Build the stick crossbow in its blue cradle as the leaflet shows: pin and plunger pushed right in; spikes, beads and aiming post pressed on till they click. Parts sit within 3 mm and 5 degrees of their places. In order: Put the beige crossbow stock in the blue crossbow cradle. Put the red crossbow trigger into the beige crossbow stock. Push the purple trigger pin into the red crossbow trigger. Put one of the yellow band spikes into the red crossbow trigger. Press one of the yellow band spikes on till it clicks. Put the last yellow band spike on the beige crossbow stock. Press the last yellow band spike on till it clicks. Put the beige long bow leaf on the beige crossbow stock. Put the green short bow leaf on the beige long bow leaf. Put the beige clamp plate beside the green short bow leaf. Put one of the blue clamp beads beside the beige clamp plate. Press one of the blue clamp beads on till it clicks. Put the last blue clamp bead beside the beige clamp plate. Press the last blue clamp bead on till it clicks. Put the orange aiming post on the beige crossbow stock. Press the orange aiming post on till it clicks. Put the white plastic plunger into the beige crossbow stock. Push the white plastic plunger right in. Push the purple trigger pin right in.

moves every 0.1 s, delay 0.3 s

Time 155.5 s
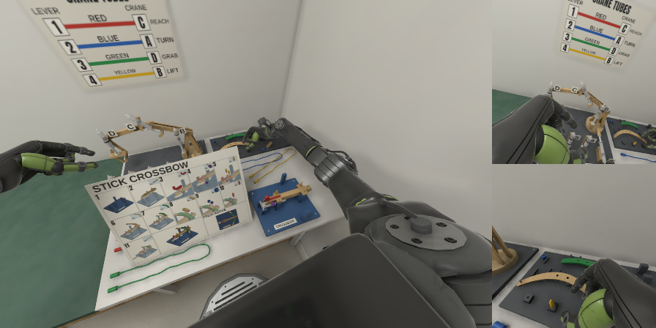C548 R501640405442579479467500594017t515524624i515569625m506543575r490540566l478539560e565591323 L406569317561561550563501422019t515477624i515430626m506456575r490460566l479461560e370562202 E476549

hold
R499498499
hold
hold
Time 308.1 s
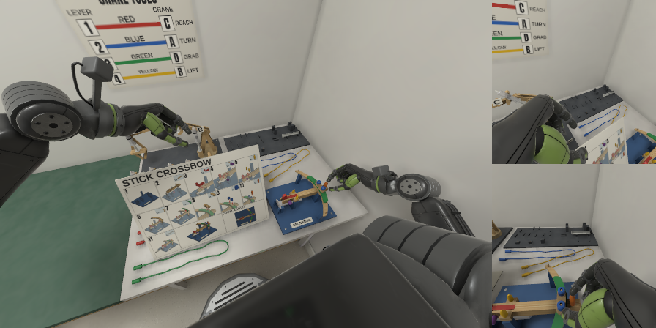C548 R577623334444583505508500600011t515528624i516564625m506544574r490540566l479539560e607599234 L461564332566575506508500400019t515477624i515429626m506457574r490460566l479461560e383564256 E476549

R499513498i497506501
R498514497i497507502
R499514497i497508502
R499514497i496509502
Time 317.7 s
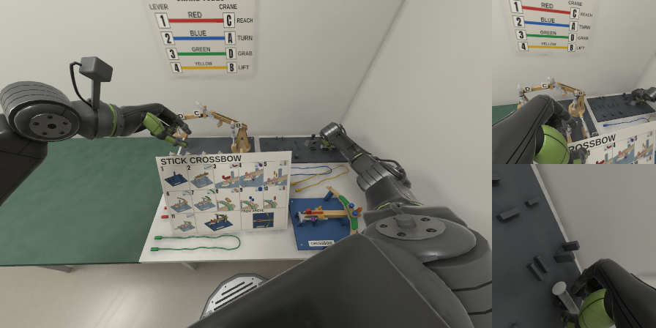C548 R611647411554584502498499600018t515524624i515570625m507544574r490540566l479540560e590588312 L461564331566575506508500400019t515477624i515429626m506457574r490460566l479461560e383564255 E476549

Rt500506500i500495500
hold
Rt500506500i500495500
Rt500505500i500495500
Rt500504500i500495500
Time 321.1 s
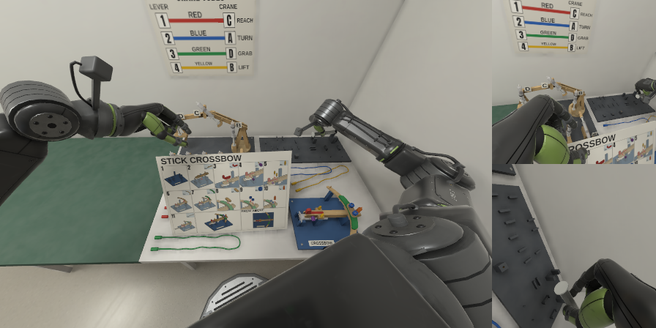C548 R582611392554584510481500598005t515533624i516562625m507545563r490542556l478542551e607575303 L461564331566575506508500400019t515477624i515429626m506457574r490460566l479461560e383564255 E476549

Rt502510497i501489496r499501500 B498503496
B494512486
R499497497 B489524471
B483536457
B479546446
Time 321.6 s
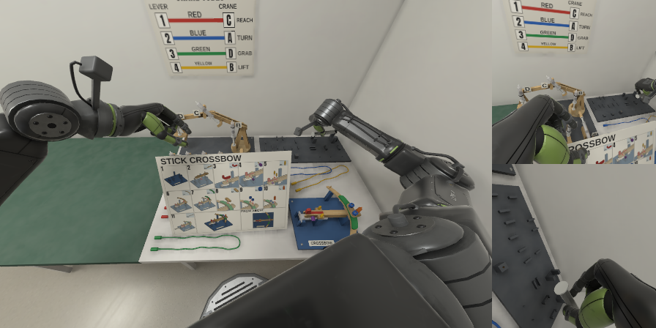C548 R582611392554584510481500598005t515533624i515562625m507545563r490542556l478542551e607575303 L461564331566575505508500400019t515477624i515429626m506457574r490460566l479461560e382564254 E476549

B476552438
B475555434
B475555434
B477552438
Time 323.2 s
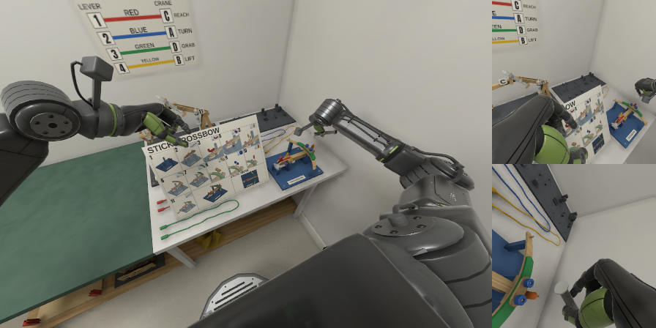C548 R582611392554584510481500598006t516533624i515561625m507545563r490543556l478542551e607575303 L461564331566575505508500400019t515477624i515429626m506457574r490460566l479461560e382564254 E476549

R494500494500499500500 L494504498499499499500
R486501486500498500500 L486511496497497499500
R475502475500496500500 L475520493494495498500
R467503467500495500500 L467527491492494497500
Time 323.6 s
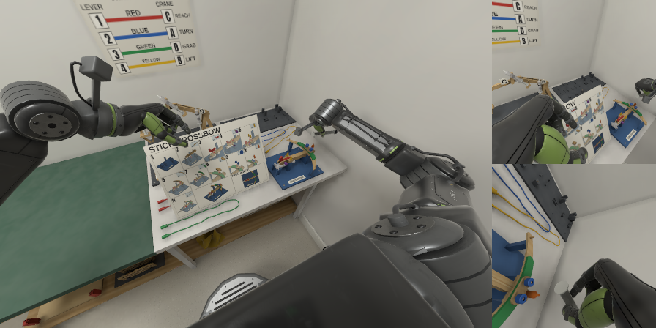C548 R582611393554584510481500598006t516533624i515561625m507545563r490543556l478542551e607575304 L461564331566575506508500400019t515477624i515429626m506457574r490460566l479461560e383564255 E476549

R462504464500494500500t500511497 L462532490491493496500
R461506463500494500500 L461534491491492496500
R460507463499494500500 L461534491491492496500
R460508465499494500500 L461534491491492496500
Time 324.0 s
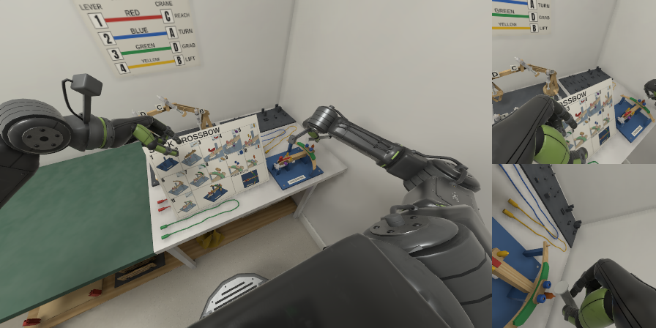C548 R572612383553584513476500597006t516533624i515561625m507545563r490543556l478542551e608576301 L451572329568573504515492401019t515477624i515429626m506457574r490460566l479461560e379568247 E476549

R459510469500495500500 L461534491490492496500
R457514473500496500500 L462535492490492497500
R455517477500496500500 L466536495490492497500
R454520480500497500500 L473538500490492496500e500506493
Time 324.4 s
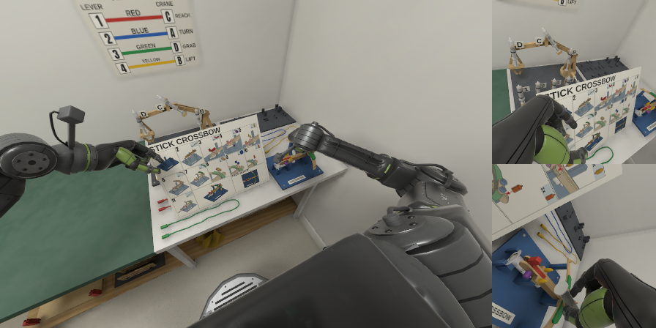C548 R555616368552584518467500594006t515533624i515561625m507545563r490543556l478542551e606582302 L435587326573569503525477406019t515477624i515429626m506457574r490460566l479461560e375572234 E476549

R456520482500497500500 L484540506491492496500
R459519483500497500500e466523506 L494540511491492497500
R469514487e474515504 L500532511493494498500
R481509491500499500500 L501520508495496499500
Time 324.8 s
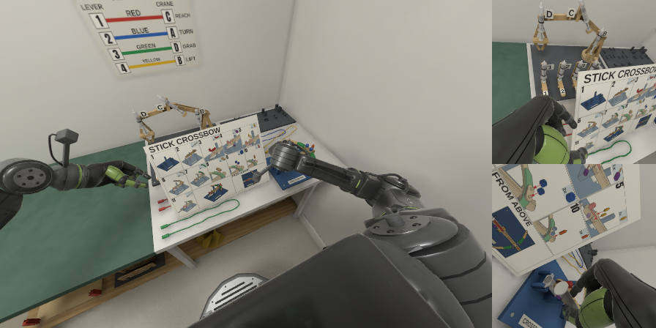C548 R536623359551584521462500592006t515533624i515561625m507545563r490543556l478542551e593595305 L420603324576565502534462414019t515477624i515429626m506457574r490460566l479461560e374575228 E476549

R491504495500499500500 L501509503
hold
hold
hold
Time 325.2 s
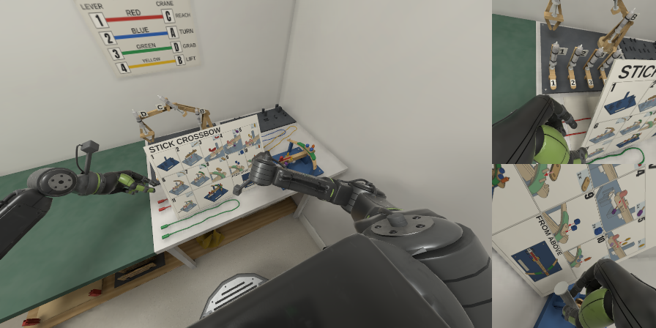C548 R522630353550583523459500591006t515533624i515561625m507545563r490543556l478542551e582603306 L419617328579561502540451422019t515477624i515429626m506457574r490460566l479461560e378580232 E476549

hold
hold
R501499500 L501499500
R502500500 L502499500
hold
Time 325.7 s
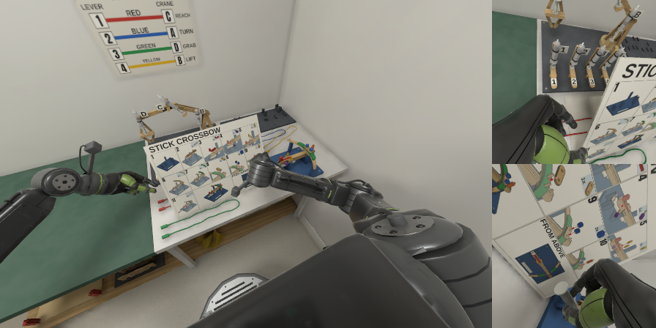C548 R521630353550583523458500591006t515533624i515561625m507545563r490543556l478542551e581603306 L419618329579562502540451423019t515477624i515429626m506457574r490460566l479461560e378580232 E476549

hold
hold
L506500502t500495500i500506500
L512503504
L516504505t500495500i500506500
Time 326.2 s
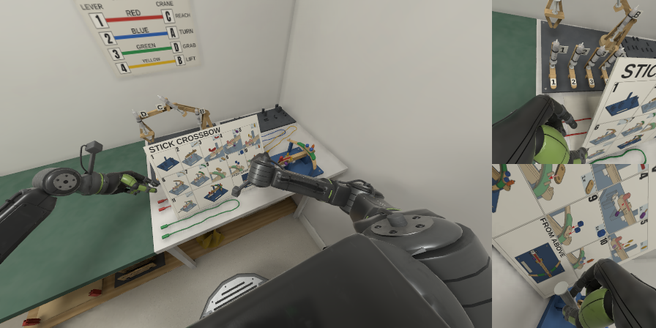C548 R522631353550583523458500591006t515533624i515561625m507545563r490543556l478542551e581603306 L419618329579562502540451423019t515477624i515429626m506457574r490460566l479461560e378580233 E476549

L517505506t500496500i500506500
L516504506t500496500i500506500
L514504504t500496500i501507500
L508502502t500496500i501507500
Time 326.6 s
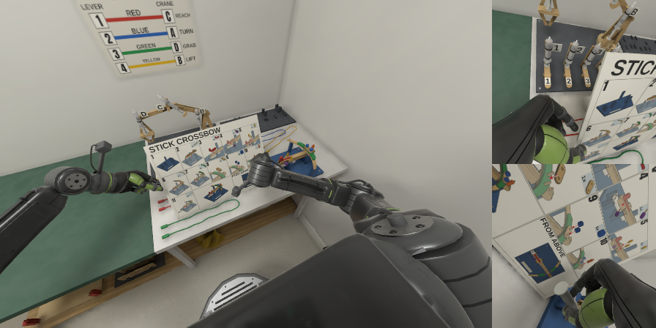C548 R522631353550583523458500591006t515533624i515561625m507545563r490543556l478542551e581603306 L424619331579562502540451423011t515472624i515435626m506457574r490460566l479461560e379581235 E476549

Lt500496500i501507500
L500498499t500495500i501507499
Lt500495500
Lt500495500i500502500
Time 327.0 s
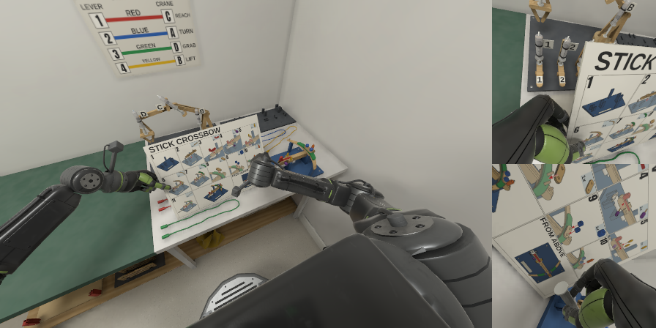C548 R522631353550583523458500591006t515533624i515561625m507545563r490543556l478542551e581603306 L429621333579562502540451423002t515467624i516444626m506457574r490460566l479461560e381583238 E476549

Lt500499500i500501500
Lt500494498i501507498m500500499l500500499
Lt501489496i502513495m500500497r500500497l500500497
Lt501486494i503516493
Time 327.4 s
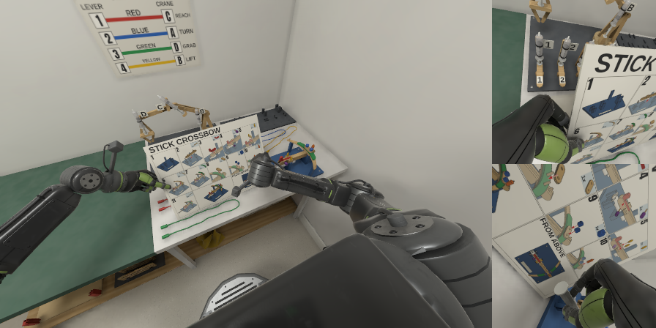C548 R522631353550583523458500591006t515533624i515561625m507545563r490543556l478542551e581603306 L429621333579562502540451423000t515463625i516447626m506457574r490460566l479461560e381583238 E476549

Lm500500497r500500497l501500497
Lt501486495m500500497r500500497l501499498
L499496499i502515494m500500497l501499498
L498494498m500500497r500500497l500500498
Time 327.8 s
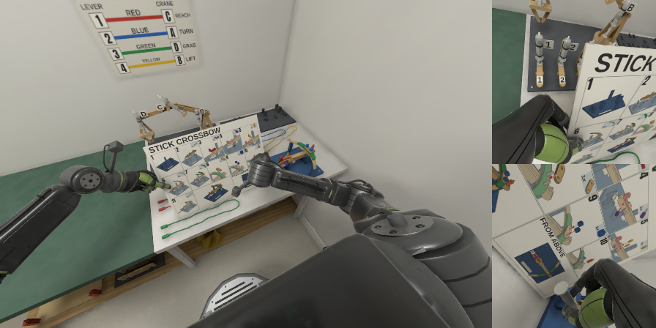C548 R522631353550583523458500591006t515533624i515561625m507545563r490543556l478542551e581603306 L429621333579562502540451423000t515462624i517449625m506456572r490460563l479461557e381583238 E476549

L496490498
L494488498i496516493m500500497r500499497l500500498
L489489496
L484490494t501485495m500500497l500499498
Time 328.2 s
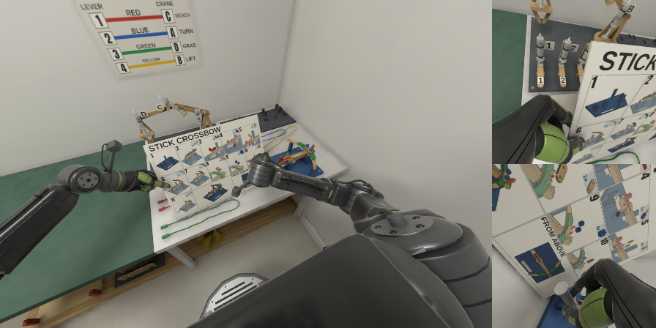C548 R522631353550583523458500591006t515533624i515561625m507545563r490543556l478542551e581603306 L428620333579562502540451423000t518462624i525450626m506456568r490460560l479460554e380583238 E476549

L481492493t505485495i503514494m500499497r499499499
L479494492
L478497491
L478499490i501515494r500499499l500499499
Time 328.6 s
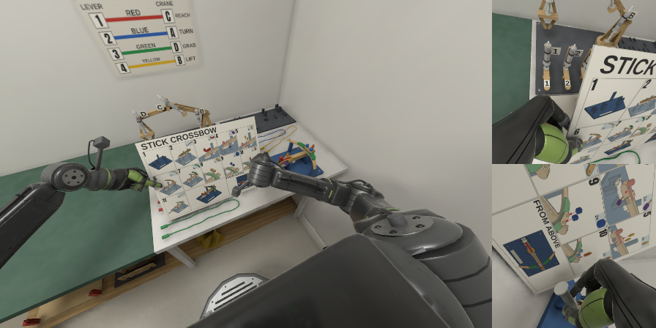C548 R522631353550583523458500591006t515533624i515561625m507545563r490543556l478542551e581603306 L422616331579562502540451423000t514462624i517449625m506456565r490459558l479459552e379581236 E476549

L479501490
L480502491
L483505492
L487508493
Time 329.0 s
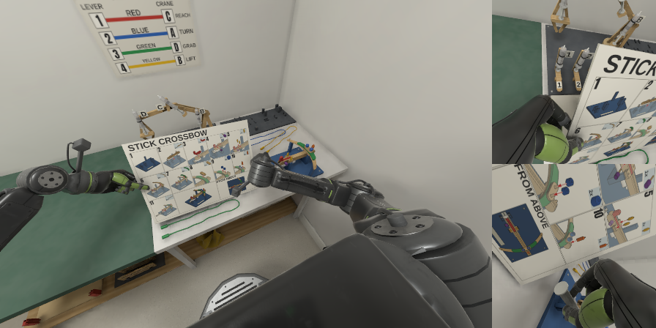C548 R522631353550583523458500591006t515533624i515561625m507545563r490543556l478542551e581603306 L413615328579562502540451423000t514461624i516449626m506455563r490458557l478458551e377579231 E476549

L490507494
L493506496500500500500
L496505497
hold
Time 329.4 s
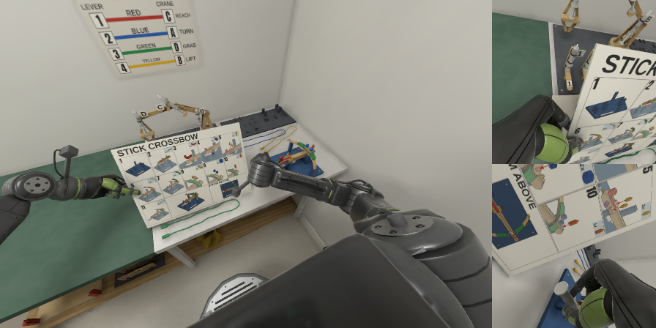C548 R522631353550583523458500591006t515533624i515561625m507545563r490543556l478542551e581603306 L406618325579562502540451422000t516462624i517449625m506455563r490458556l478458551e376579228 E476549

hold
R499501502 L497499497
R498504504 L494496496e497494498
R496508506500500499500 L492496495
R495511508499501499500 L491497494
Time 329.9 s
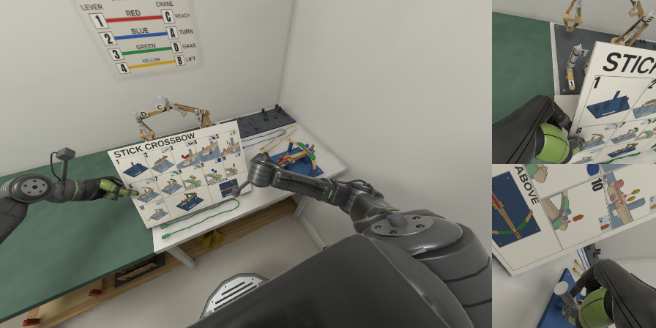C548 R521631353550583523458500591006t515533624i515561625m507545563r490543556l478542551e581603306 L404619324579561502540451422000t517463625i517450625m506455563r490458556l478458551e376579227 E476549

R495512510 L492500495
R496513510 L494502496
R496512509500500499500 L497502497t500485495r500499499
R497510508
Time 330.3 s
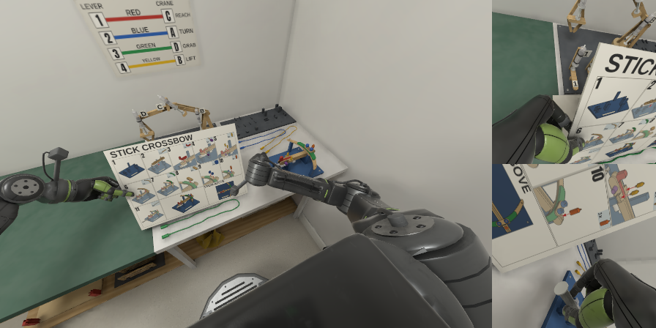C548 R520634356551583522459501591006t515533624i515561625m507545563r490543556l478542551e579604307 L401618322579562502540451423000t517462624i517450625m506455563r490458556l478458551e375577225 E476549

R497508508500500500500
R498506507
R499504505
R500503503
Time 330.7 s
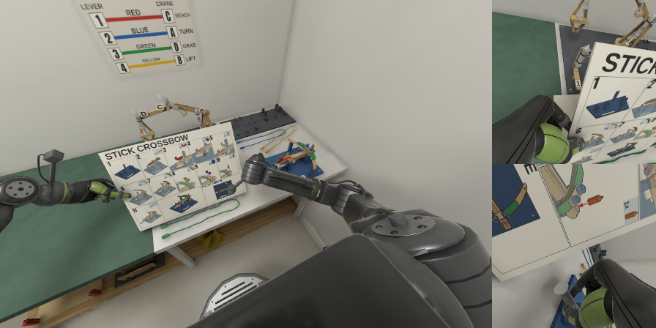C548 R518640360552583521459502591006t515533624i515561625m507545563r490543556l478542551e576606307 L399618322579562502540451423000t517462625i517450625m506455563r490457556l478458551e375577224 E476549

hold
hold
hold
hold
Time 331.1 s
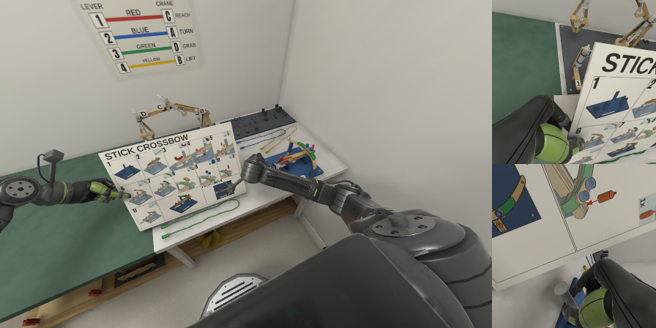C548 R517642363552583521460502591006t515533624i515561625m507545563r490543556l478542551e575606307 L399618322579561502540451423000t517462625i517450625m506455563r490457556l478458551e375577224 E476549

R501498499
R502498499
hold
R503499500
R504499501
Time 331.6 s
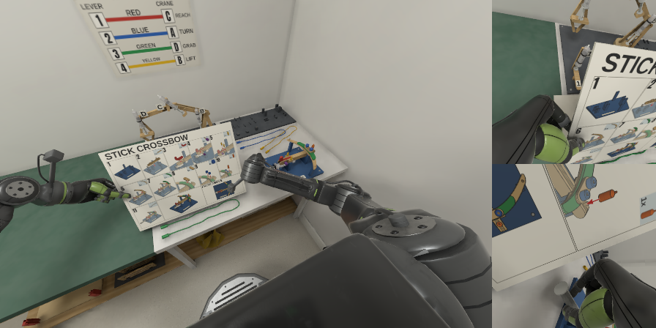C548 R518642363552583521459502591006t515533624i515561625m507545563r490543556l478542551e575606307 L399618322579562502540451423000t517462625i517450625m506455563r490457556l478458551e375577224 E476549

R504499501
R504499501
R505499501
R505499501t502512497i502490498
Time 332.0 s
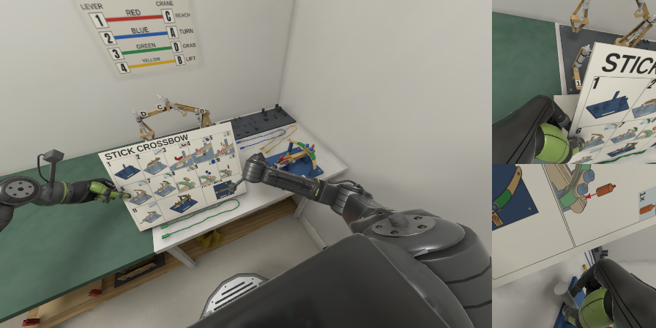C548 R519642363552583521460502591006t515533624i515561625m507545563r490543556l478542551e576606307 L399618322579562502540451423000t517462625i517450625m506455563r490457556l478458551e375577224 E476549

R505499502
R504499501 Lt499485494
hold
Rt501510497i501488496
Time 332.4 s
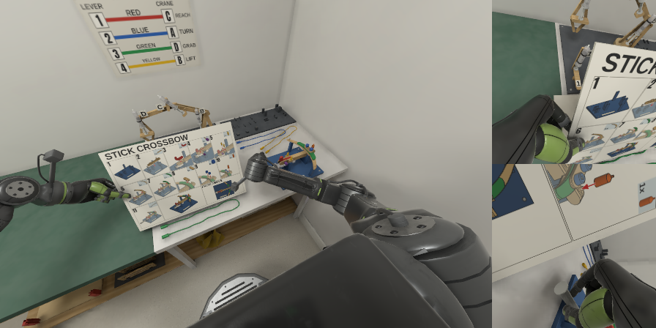C548 R520642364552583521459502591005t515533624i516562626m507545563r490543556l478542551e577605307 L399618322579562502540451423000t517462625i517450625m506455563r490457556l478458551e375577224 E476549

hold
hold
hold
hold
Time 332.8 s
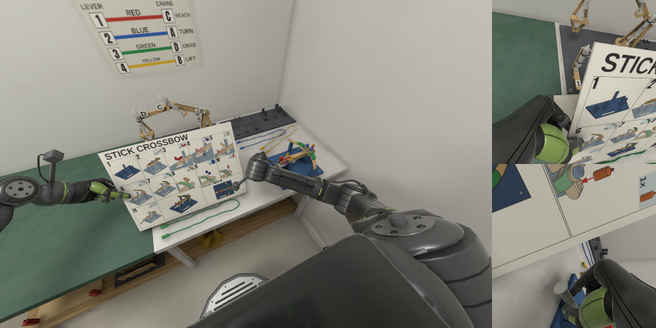C548 R521642364552583521460502591005t515533624i516562626m507545563r490543556l478542551e578605307 L399618322579562502540451423000t516462624i517450625m506455563r490457556l478458551e375577224 E476549

R502499501
R505499502
R508499502
R509499503
R511499504
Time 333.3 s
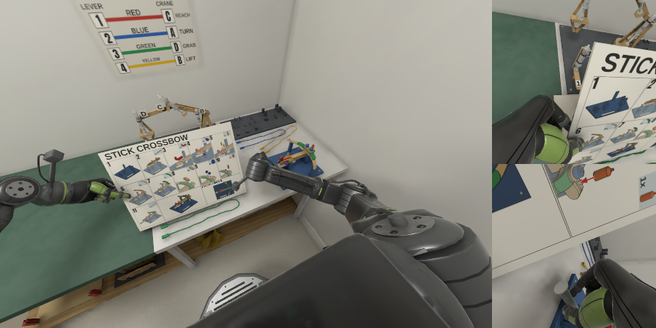C548 R521642365552583521459502591005t515533624i515562626m507545563r490543556l478542551e578605307 L399618322579562502540451423000t516462624i517450625m506455563r490457556l478458551e375577224 E476549

R512499505
R512499505
R512499505
R511499504
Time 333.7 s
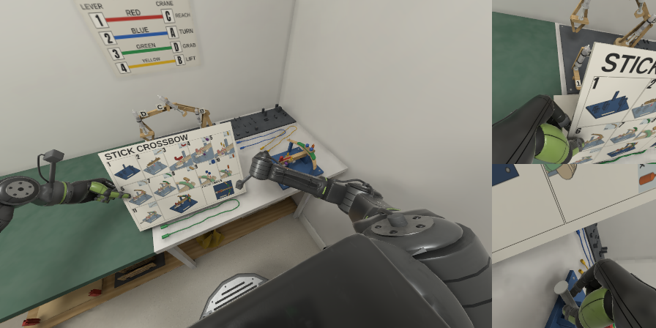C548 R525642366552583521460502591005t515533624i515562626m507545563r490543556l478542551e581603306 L399618322579562502540451423000t516462624i517450625m506455563r490457556l478458551e375577224 E476549

R509500503
R505500501
hold
hold
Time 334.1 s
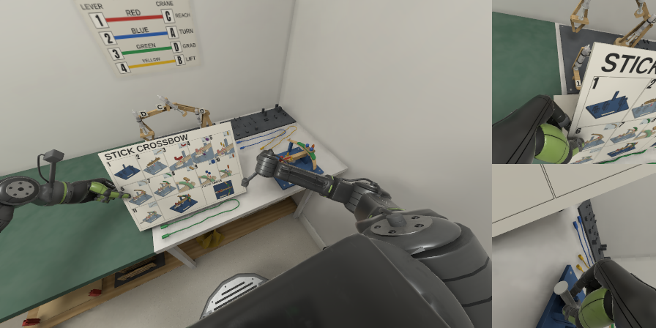C548 R530642369552583521459502591005t515533624i515561625m507545563r490543556l478542551e585601306 L399618322579562502540451423000t516462624i517450625m506455563r490457556l478458551e375577224 E476549

Rt501508498i501492498
Rt500503499i500497499
Rt500499500i500501500
Rt500497500i500503500
Rt500495500i500505500
Rt500492500i500508500m500498503r500499502l501498502
Rt500494500i500505500m500499504r500498506l500499503
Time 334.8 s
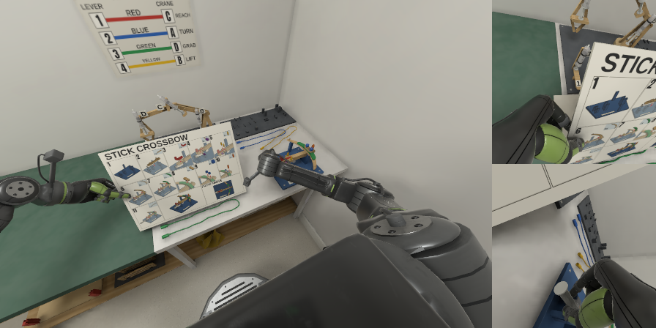C548 R531642369552583521460502591007t515532624i515562626m507545563r490543556l478542551e586601306 L399618322579562502540451423000t516462624i517450625m506455563r490457556l478458551e375577225 E476549

Rt500497500m499499509r500499504l501498506
Rm499500506
Rm500500503r500500502l500500502
Rm500500502l500500502
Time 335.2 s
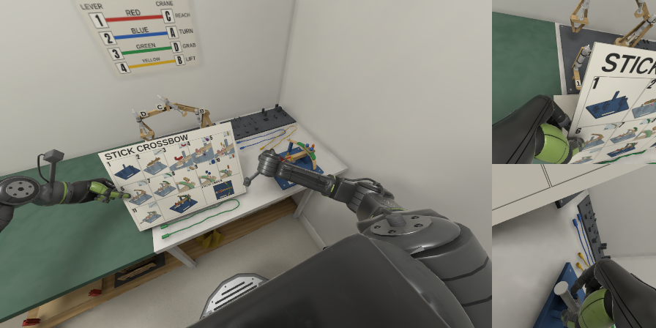C548 R531642369552583521460502591017t515524624i515570626m507544566r490541559l478540553e586601305 L399618322579562502540451423000t516462624i517450625m506455563r490457556l478458551e375577224 E476549

Rm500500502r500500502 Lt498485495
R499499499m500500502r500500502
R495499497m500500502r500500502l500500501
R490498495r500500502e492501504
R485498492l501500501
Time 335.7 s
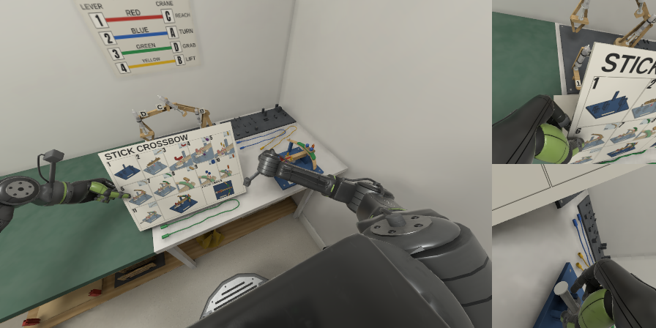C548 R531642369552583521460502591018t515524624i515570626m506543573r490541563l478539558e586601306 L399618322579562502540451423000t516463624i517450625m506455563r490457556l478458551e375577224 E476549

R483499491r500499501
R482500490
R484499490
R489499488
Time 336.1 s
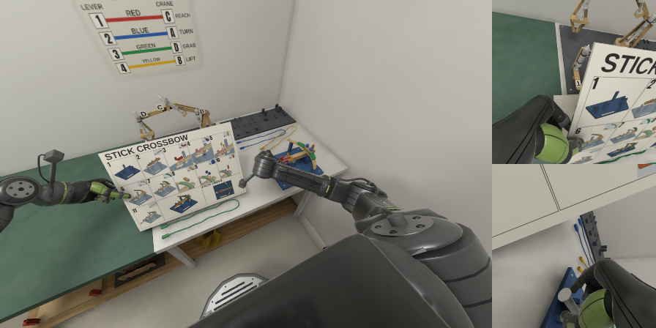C548 R526642367552583521460502591018t515524624i515570626m506543574r490541565l479539559e583602306 L399618322579562502540451423000t516462624i517450625m506455563r490457556l478458551e375577224 E476549

R496499486
R502499487
R507499490
R510499495
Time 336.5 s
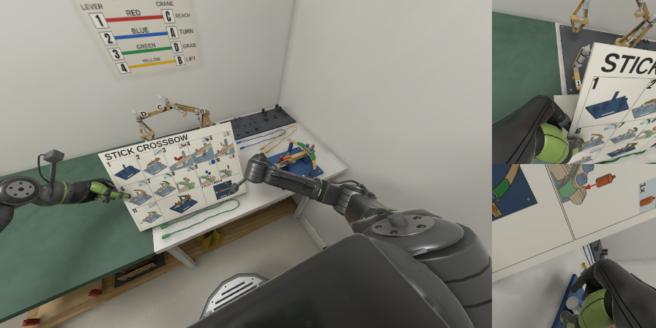C548 R520642362552583521460502591018t515524624i515570626m506543574r490540566l479539559e578605307 L399618322579562502540451423000t516462624i517450625m506455563r490457556l478458551e375577224 E476549

R511499500
R511499503
R512499505
R513499505
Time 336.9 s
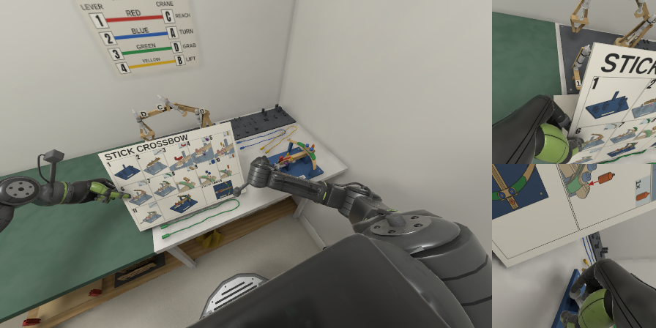C548 R523642359552583521460502591018t515524624i515570626m506543574r490540566l479539559e580605305 L399618322579562502540451423000t516462624i517450625m506455563r490457556l478458551e375577225 E476549

R513499505
R512499504
R510499504
R508499503
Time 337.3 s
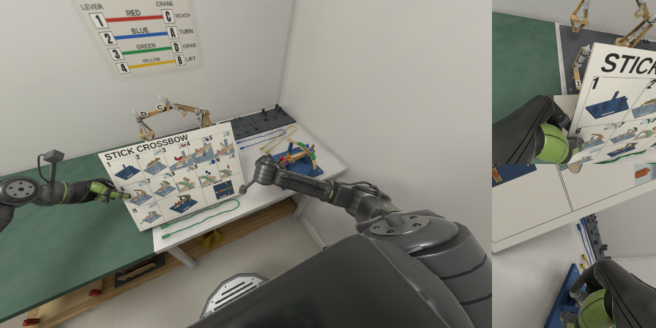C548 R528642361552583521460502591018t515524624i515570626m506543574r490540566l479539559e585603304 L399618322579562502540451423000t516462624i517450625m506455563r490457556l478458551e375577225 E476549

R506499502
R505500501
R504500500
R503499500i499500500
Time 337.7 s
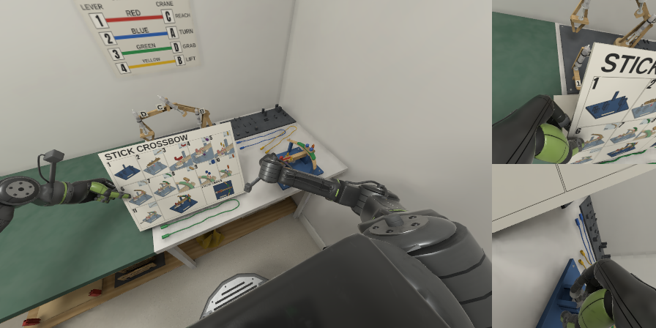C548 R532642363552583521460502591018t515524624i515570626m506543574r490540566l479539559e588601304 L399618322579562502540451423000t516462624i517450625m506455563r490457556l478458551e375577225 E476549

hold
hold
R500499498
R499499496
R499499491503502502500
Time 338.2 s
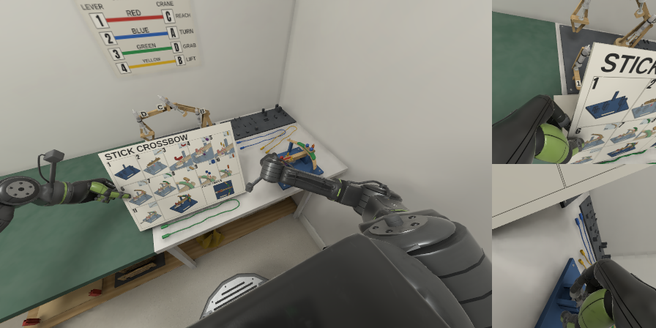C548 R533642363552583521459502591017t515524624i516569625m506543574r490540566l479539559e589601303 L399618322579561502540451423000t516462624i517450625m506455563r490457556l478458551e375577225 E476549

R500498486506503505500
R504496482510505508500e514499487
R509496480513506510500
R513496482514506511500
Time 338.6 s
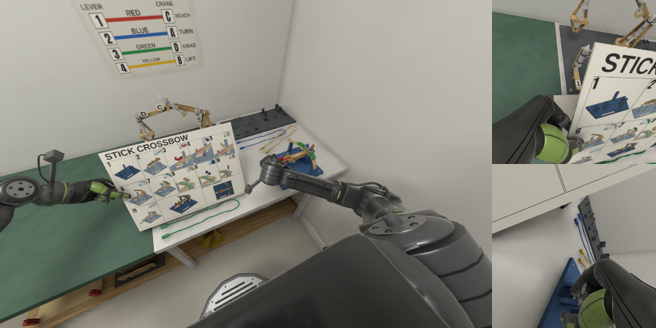C548 R532642361550583523461498592018t515524624i515570626m506543574r490540566l479539559e589601302 L399618322579562502540451423000t516462624i517450625m506455563r490457556l478458551e375577224 E476549

R516496485514506511500
R519495489514507510500
R521496493514507510500
R523498501514506511500
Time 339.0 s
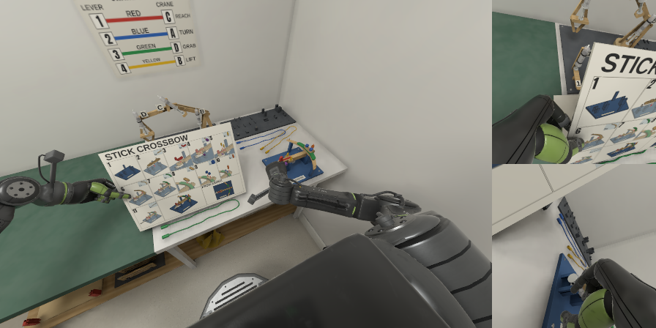C548 R536641354540585535471475592018t515524624i515570626m506543574r490540566l479539559e597601295 L399619322579562502540451423000t516462624i517450625m506455563r490457556l478458551e375578225 E476549

R524499506514506510500
R521500508512506508500e511491494
R515501507509504507500
R508500504
